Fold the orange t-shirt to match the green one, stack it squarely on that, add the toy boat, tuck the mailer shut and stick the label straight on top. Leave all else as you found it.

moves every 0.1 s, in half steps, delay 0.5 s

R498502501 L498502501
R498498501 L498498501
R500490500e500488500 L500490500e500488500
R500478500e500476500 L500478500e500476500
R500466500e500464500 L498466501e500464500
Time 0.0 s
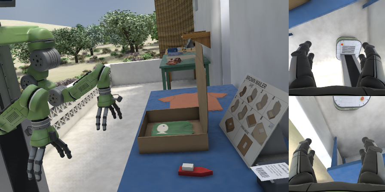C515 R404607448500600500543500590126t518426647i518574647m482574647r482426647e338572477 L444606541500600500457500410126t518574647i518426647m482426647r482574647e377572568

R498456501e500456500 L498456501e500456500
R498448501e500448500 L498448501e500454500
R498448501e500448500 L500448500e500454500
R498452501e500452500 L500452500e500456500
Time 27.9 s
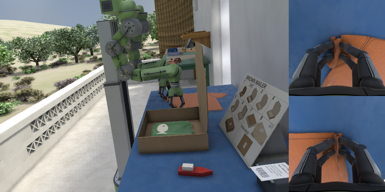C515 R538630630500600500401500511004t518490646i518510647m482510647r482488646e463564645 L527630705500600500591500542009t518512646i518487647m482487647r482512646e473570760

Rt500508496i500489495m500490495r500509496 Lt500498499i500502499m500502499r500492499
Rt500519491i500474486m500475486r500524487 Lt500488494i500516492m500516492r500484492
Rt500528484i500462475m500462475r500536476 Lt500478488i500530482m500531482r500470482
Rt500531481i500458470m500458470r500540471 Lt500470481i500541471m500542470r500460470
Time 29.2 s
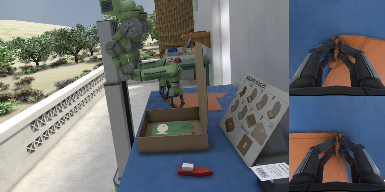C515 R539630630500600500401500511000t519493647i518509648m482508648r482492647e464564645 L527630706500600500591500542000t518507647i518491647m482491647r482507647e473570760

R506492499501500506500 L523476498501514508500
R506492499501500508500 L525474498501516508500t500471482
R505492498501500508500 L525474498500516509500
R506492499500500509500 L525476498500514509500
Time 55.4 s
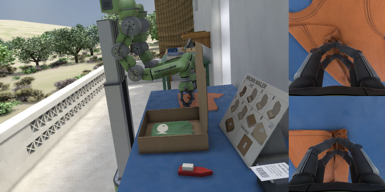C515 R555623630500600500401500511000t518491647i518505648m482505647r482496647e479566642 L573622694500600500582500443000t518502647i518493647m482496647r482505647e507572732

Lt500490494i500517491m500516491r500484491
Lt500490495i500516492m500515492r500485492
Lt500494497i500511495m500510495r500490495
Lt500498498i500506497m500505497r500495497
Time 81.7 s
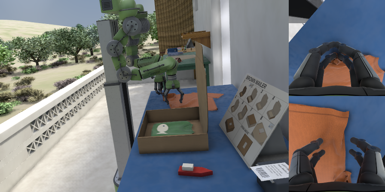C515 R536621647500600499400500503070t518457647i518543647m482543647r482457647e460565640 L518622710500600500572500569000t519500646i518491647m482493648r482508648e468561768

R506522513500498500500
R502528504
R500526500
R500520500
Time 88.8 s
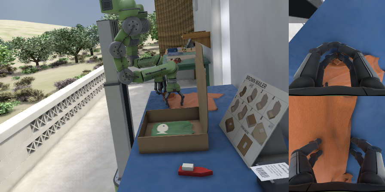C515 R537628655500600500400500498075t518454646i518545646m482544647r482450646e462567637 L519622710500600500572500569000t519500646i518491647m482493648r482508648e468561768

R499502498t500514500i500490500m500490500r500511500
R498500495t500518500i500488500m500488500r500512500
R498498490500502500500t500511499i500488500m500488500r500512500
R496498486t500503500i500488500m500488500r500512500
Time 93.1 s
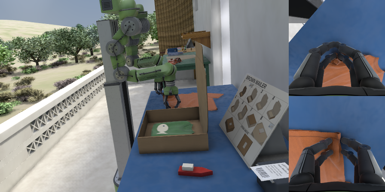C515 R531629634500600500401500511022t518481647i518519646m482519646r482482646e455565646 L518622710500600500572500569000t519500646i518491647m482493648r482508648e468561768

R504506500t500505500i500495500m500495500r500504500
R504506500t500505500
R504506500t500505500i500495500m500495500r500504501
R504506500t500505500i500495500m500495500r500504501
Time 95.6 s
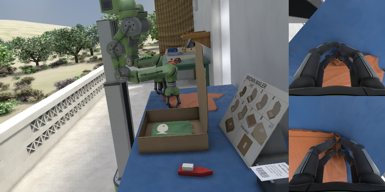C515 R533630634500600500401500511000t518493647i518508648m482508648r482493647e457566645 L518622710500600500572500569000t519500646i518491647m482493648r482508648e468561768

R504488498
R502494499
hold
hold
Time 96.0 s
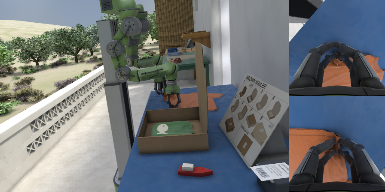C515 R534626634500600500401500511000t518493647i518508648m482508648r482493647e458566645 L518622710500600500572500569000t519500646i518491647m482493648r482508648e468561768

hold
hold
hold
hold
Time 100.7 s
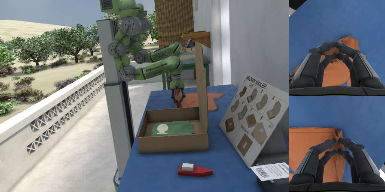C515 R542619632500600500401500511000t518493647i518508648m482508648r482493647e466565644 L545602708486598511565501576000t519500646i518491647m482493648r482508648e489553742

R506508499 L535518495507498506500
R506506499 L529514496504498505500
R504506498 L519510498503500503500
R500504500 L509506500
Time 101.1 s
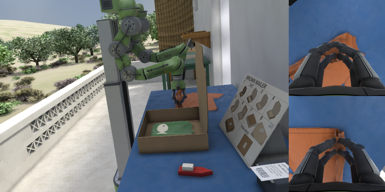C515 R543620632500600500401500511000t518493647i518508648m482508648r482493647e468566644 L553604707481597515563501578000t519500646i518491647m482493648r482508648e498552737

hold
hold
hold
L500502500
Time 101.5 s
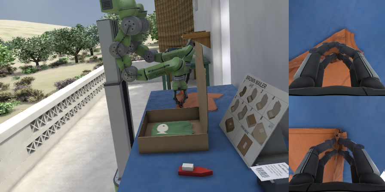C515 R545621632500600500401500511000t518493647i518508648m482508648r482493647e469566644 L559607706476595518562500579000t519500646i518491647m482493648r482508648e507552732

hold
hold
hold
hold
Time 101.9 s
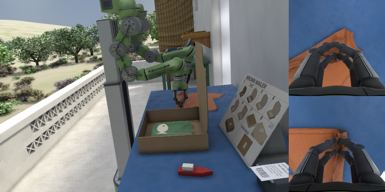C515 R545621632500600500401500511000t518493647i518508648m482508648r482493647e470567644 L560608706476595519562500578000t519500646i518491647m482493648r482508648e508552731

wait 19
R500502500499500503500 L504506498501500502500
R502504499500500504500 L510510498
R504506500501500508500e508502499 L517514499503500503500e522494490
R504508500500500511500 L522518499504500505500e529490487
R506508499501500513500 L525520498504500505500
R506506499501500513500 L523522497504500505500
R504506500501500513500 L523520497504500505500
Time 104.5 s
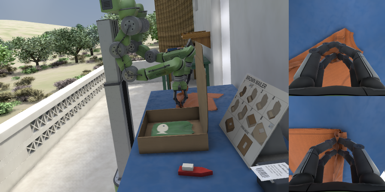C515 R545621632499600500401499511000t518493647i518508648m482508648r482493647e470567644 L561608706475595520562500578000t519500646i518491647m482493648r482508648e509552731

R504506500500500511500r500539472 L523518498504500505500
R504508500500500511500 L523520498504500505500
R504508500503500512500 L523520498504500505500
R504508500503500512500 L523520497504500505500
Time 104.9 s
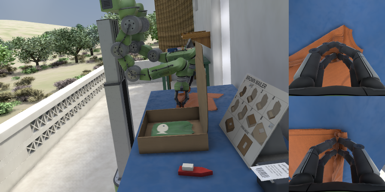C515 R546622632492600500401492511000t518493647i518508648m482508648r482493647e475566643 L565611705472593522562500578000t519500646i518491647m482493648r482508648e515551728

R506506499500500511500 L521520497504500505500
R504508498500500511500 L519522498504500505500
R504508500501500513500 L521522497502500504500
R504508500501500513500 L522522499503500503500
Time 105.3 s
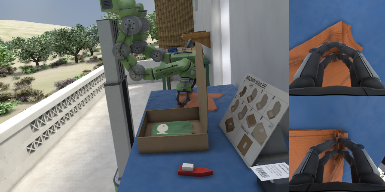C515 R547624632482598502402482511000t518493647i518508648m482508648r482493647e481566642 L571616705468591526562500578000t519500646i518491647m482493648r482508648e522551724

R504508500500500511500 L520522500503500503500
R502506499501500508500 L515518500503500503500
R500504500501500506500 L511512500
L504506498500500500500
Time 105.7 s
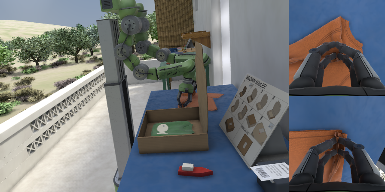C515 R548625631474597503404474511000t518493647i518508648m482508648r482493647e487565641 L575620704464589529562500578000t519500646i518491647m482493648r482508648e530551721

R498502501 L500502500500500500500
hold
hold
hold
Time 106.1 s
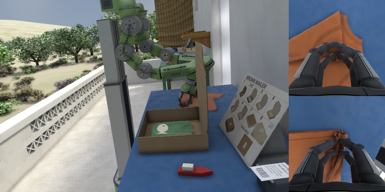C515 R549626631467594504406467510000t518494647i518508648m482508648r482493647e493563640 L579624704461587531562500578000t519500646i518491647m482493648r482508648e537551718

hold
L498502501
R496502502
hold
hold
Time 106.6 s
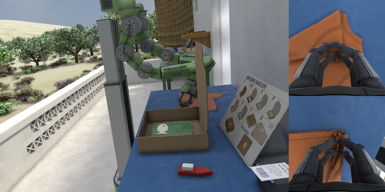C515 R549626631466594504407466510000t518494647i518508648m482508648r482493647e494563640 L580624704461587531562500579000t519500646i518491647m482493648r482508648e538550717

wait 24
R496496500500500496500 L482490504496500495500
R494492501500500491500 L468476506493500490500
R490490502499500487500 L457470506491500489500
R490490502497500488500 L457468506491500489500
R492490501497500488500 L459470507491500491500
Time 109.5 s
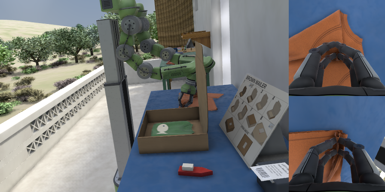C515 R549626632466594504407466510000t518494647i518508648m482508648r482493647e494563640 L580624704461587531562500579000t519500646i518491647m482493648r482508648e538550718

R494492501500500489500 L463470505491500491500
R494492501500500489500 L462470504493500490500
R494490501500500489500 L460472504493500490500
R492490501498500490500 L460476504492500492500
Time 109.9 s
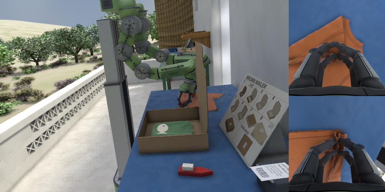C515 R548624632473596503404472511000t518493647i518508648m482508648r482493647e490564641 L574619705467591526562500578000t519500646i518491647m482493648r482508648e528552722

R494492501499500492500 L463480505492502492500
R496494502499500494500 L465482505492502492500
R496492502500500496500e487508501 L465482505494502492500
R494492501500500496500 L465482505494502492500
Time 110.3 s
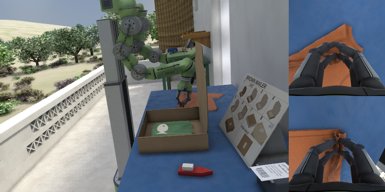C515 R547622632480598502403480511000t518493647i518508648m482508648r482493647e484565642 L566613706475595520562500578000t519500646i518491647m482493648r482508648e515552728

R494492501499500494500 L465484505492502492500
R494492501499500494500 L464484503492502492500
R494494501500500496500 L464486503494502492500
R496496502499500498500 L465498505495502494500
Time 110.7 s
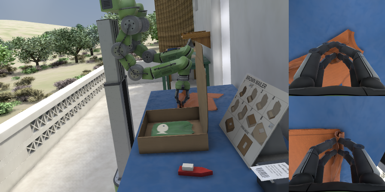C515 R546620632486599501402486511000t518493647i518508648m482508648r482493647e479565642 L558608706481597515563500578000t519500646i518491647m482493648r482508648e504552734

Re500502500 L466512506495502494500e457492526
R500502500 L465520505494502496500
L465520505494502496500
L465520505495502494500
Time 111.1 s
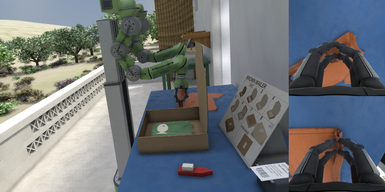C515 R545618632490600501401490511000t518493647i518508648m482508648r482493647e476566643 L551604707488599510564500577000t519500646i518491647m482493648r482508648e494552739

L469518505
R503504501501500502500 L491514500500500500500
R508506499501500506500 L514506498502500505500
R512506497501500508500 L529502496506498508500
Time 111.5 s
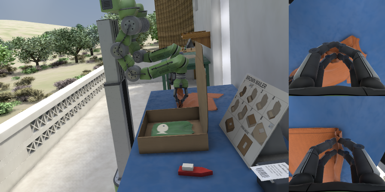C515 R545618632491600501401491511000t518493647i518508648m482508648r482493647e475566643 L544606708493600506565500576000t519500646i518491647m482493648r482508648e485551745

R513506499501500508500 L531500495509498509500
R511508500501500506500 L528500494509498509500
R509508500501500506500 L527500497508498508500
R509508500501500508500 L530506498508498508500
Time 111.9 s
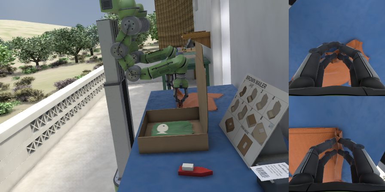C515 R545618632490599501401490511000t518493647i518508648m482508648r482493647e476566643 L540608708495600505566500575000t519500646i518491647m482493648r482508648e480553749

R511508500500500509500 L529516496507498510500
R514510496500500509500 L531520495509498511500
R512512497502500510500 L531520495509498511500
R512510497502500510500 L531520495509498509500
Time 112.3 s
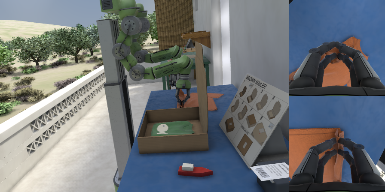C515 R547619632484599502402484511000t518493647i518508648m482508648r482493647e481566642 L546608707488599510565500576000t519500646i518491647m482493648r482508648e488552743

R513510499501500508500 L530520498509498509500
R511510500500500509500 L530520498509498509500
R511510500500500509500 L531520495509498509500
R511510500501500508500 L527520497506498508500
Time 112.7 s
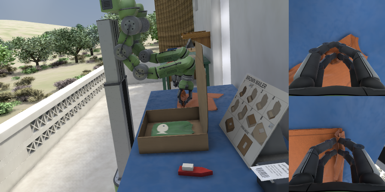C515 R550621631477597502403477511000t518493647i518508648m482508648r482493647e487565641 L553611707480597516563500577000t519500646i518491647m482493648r482508648e498551737

R510512498501500508500 L523522498505500506500
R508512499501500508500 L521522497505500506500
R506510499501500508500 L521520497505500506500
R506510499501500506500 L521520497505500506500
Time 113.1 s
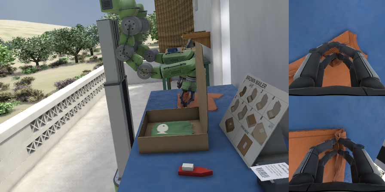C515 R552622631470595503405470511000t518493647i518508648m482508648r482493647e494564640 L559615706472593522562500578000t519500646i518491647m482493648r482508648e508551731

R509510500501500506500 L522522499505500506500
R509510500500500509500 L522522499507500506500
R509510500500500509500 L519520498506500504500
L510512498
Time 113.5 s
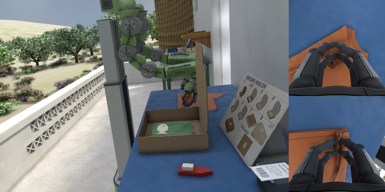C515 R554625631464593504407464510000t519494647i518508648m482508648r482493647e500563639 L564619706466590526562501579000t519500646i518491647m482493648r482508648e518551726

L503504501500502500500
hold
L496502502500500500500
hold
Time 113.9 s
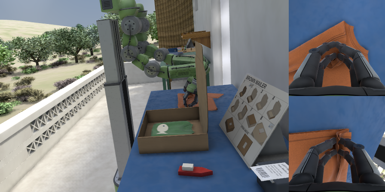C515 R556626631459591504410458510000t519494647i518508648m482509648r482493647e505562638 L569624705461587530562500579000t519500646i518491647m482493648r482508648e526550722

L500502500
hold
hold
hold
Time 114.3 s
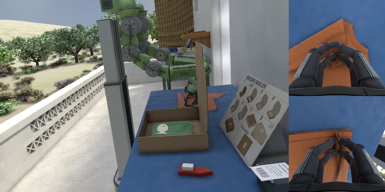C515 R556627631458591504410458510000t519494647i518508648m482509648r482493647e507562638 L570624705461587531562500578000t519500646i518491647m482493648r482508648e529551721

hold
R500502500t500528483i500460472m500460472r500537474 L500502500t500475483i500539473m500541470r500460471
R502502499t500517490i500473483m500473483r500524485 L502504499t500488490i500526484m500527482r500473483
R502502499t500498497i500497495m500497495r500501496 L504504498t500508498i500503496m500502495r500497495
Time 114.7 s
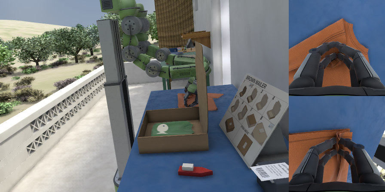C515 R557627630458591504410458510000t519494647i518508648m482509648r482493647e507562638 L570624705461587531562500579000t519500646i518491647m482493648r482508648e529551721

R502502499t500487500i500511499m500511499r500488500 L504504498t500516500i500488499m500487498r500512498
Rt500486500i500513499m500513499r500486500 Lt500517501m500485499r500514499
Rt500488501i500514501m500513501r500486502 Lm500485501r500515501
Rt500496501i500506501m500506501r500494501 Li500494501m500493501r500506501
Rm500501500 Lm500499500
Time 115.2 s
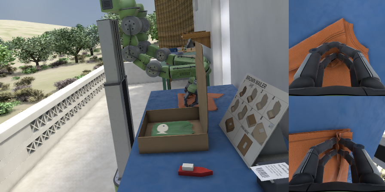C515 R557627630458591504410458510000t519493647i518508648m482509648r482493647e507562638 L570625705461587531562500578000t519501646i518491647m482493648r482508648e529551720

Rt500501500i500499500m500498500r500502500 Lm500501500r500499500
Rm500499500r500501500 Lr500499500
hold
hold
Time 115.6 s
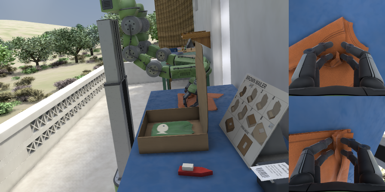C515 R557627630458590504410457510023t519480646i518519646m482519646r482481646e508562638 L571625705461587531562500578021t519519646i518481646m482480646r482520646e530551720

R501496502501500497500 L502492499497502497500
R504490500500500496500 L507480497495504494500
R506484499499500492500 L514470496491506491500
R509480500498500490500 L515466495488510488500
R511476500500500489500 L514470498485514487500
R511476500500500489500 L511478500483520486500
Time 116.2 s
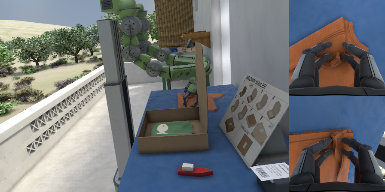C515 R557627630458591504410457510025t519480647i518520646m482520647r482480647e508562638 L571625705461587531562500578025t519521646i518479647m482479646r482521646e530551720

R511476500500500489500 L509484500483522486500
R509476500499500487500 L509484500483522486500
R509476500499500487500 L509486500483524486500
R510478502499500487500 L509484500483524486500
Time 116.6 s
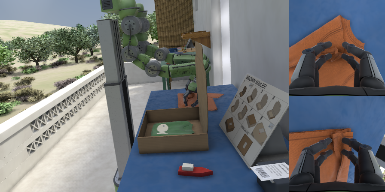C515 R559624630463593504408462511025t519480647i518520646m482520647r482480647e506561638 L574619704468591527566501576025t519521646i518479647m482479646r482521646e527550722

R510478502499500487500 L507484501483522486500
R509476500499500487500 L509484500481522487500
R509476500497500488500 L509486500481522487500
R509476500498500490500 L509486500484524488500
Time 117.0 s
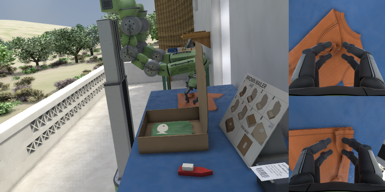C515 R562618630471596503405470511025t519480647i518520646m482520647r482480647e504561639 L577615703481596519576502564025t519521646i518479647m482479646r482521646e520553726

R510476502500500489500 L509484500490526491500
R509476500500500489500 L511480500494530496500
R509478500498500490500 L513478499499532498500
R509478500499500492500 L513476499500532500500
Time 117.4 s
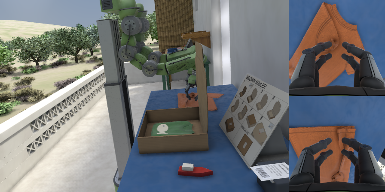C515 R565613630480598502403480511025t519480647i518520646m482520647r482480647e502561639 L579611703493599508587502550025t519521646i518479647m482479646r482521646e514556730

R509476500500500491500 L513476499500532500500
R509476500500500491500 L511478500500530500500
R509478500499500492500 L511478500500530500500
R508478503499500492500 L511478500500530500500
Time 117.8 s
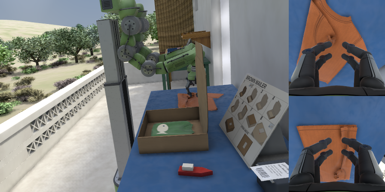C515 R567608630488599501401487511025t519480647i518520646m482520647r482480647e500560639 L582608703500600500595500532025t519521646i518479647m482479646r482521646e512558732

R507482501499500492500 L508482499500526500500
R504486500499500494500 L506488499500520500500
L502494499
L500500500
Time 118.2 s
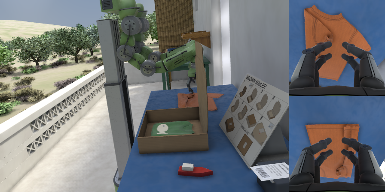C515 R570602630494600501401494511025t519480647i518520646m482520647r482480647e499560639 L585602702500600499600500509025t519521646i518479647m482479646r482521646e515556731

hold
hold
L495508502t500503500i500497500m500497500r500503500
L489516505
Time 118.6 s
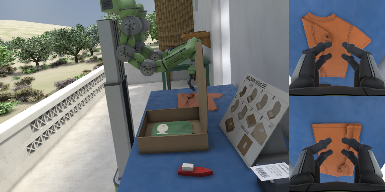C515 R571598630500600500401500511025t519480647i518520646m482520647r482480647e499559640 L587598702500600499600500490025t519521646i518479647m482479646r482521646e518554730

L484526509
L481534511m500499500r500501500
L479538512
L479536512
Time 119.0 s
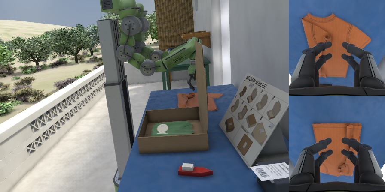C515 R571598630500600500401500511025t519480647i518520646m482520647r482480647e499559640 L587598702500600499599500489025t519521646i518479647m482479646r482521646e518554730

L479536512
L480538509
L480538509
L481536511
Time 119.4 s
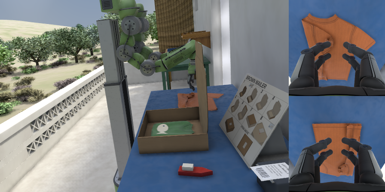C515 R571598630500600500401500511025t519480647i518520646m482520647r482480647e499559640 L584604704500600500599500489031t519523646i518476647m482476647r482524646e515557731

L483536510
L487540506
L493542503
L498540501
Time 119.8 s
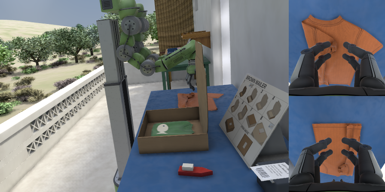C515 R571598630500600500401500511025t519480647i518520646m482520647r482480647e499559640 L580612706500600500599500489031t519523646i518476647m482476647r482524646e510561733

L498534501
L498526501
hold
hold
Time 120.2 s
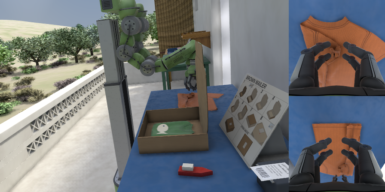C515 R571598630500600500401500511025t519480647i518520646m482520647r482480647e499559640 L577619708500600500599500489031t519523646i518476647m482476647r482524646e506564735

hold
hold
L499502498t500495500i500505500m500505500r500495500
L498502496
